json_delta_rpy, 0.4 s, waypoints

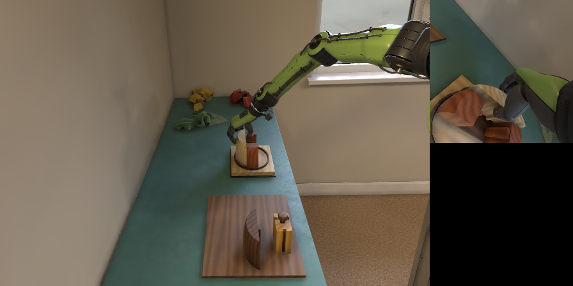R 222 -780 892, -10 -20 -97, 89 -45 0, 32, tips 15 23 124, 23 71 125, 7 71 126, -10 43 56. Base. Camera 862 401 1547, -36 -82 -44, -90 42 -4

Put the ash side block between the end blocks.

{"arm": {"position": {"x": -0.6, "y": 1.6, "z": -2.0}, "rotation": {"roll": -0.5, "pitch": -0.1, "yaw": -0.2}, "grip": 0.19, "thumb": {"thumb_x": 2.5, "thumb_y": 28.0, "thumb_z": -9.6}, "index": {"index_x": -1.3, "index_y": -13.4, "index_z": -3.3}, "middle": {"middle_x": -1.2, "middle_y": -15.5, "middle_z": -6.3}, "ring": {"ring_x": 0.0, "ring_y": 0.0, "ring_z": -0.1}}}
